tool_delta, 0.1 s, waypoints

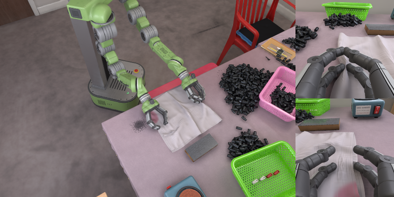R 76 1059 526, 52 34 -79, -84 1 -55, 32, tips 18 -24 146, 18 24 146, -18 25 146, -18 -24 146. L 303 1052 682, 54 29 -79, -83 1 -56, 0, tips 18 3 147, 18 -6 148, -18 -6 148, -18 10 148. Camera 1087, 0 84 55, 100 0 0

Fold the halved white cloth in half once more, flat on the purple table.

R497499502500500500498t500501500i500497500m500498500r500503500 L500500501t500466475i500548458m500547459r500449459
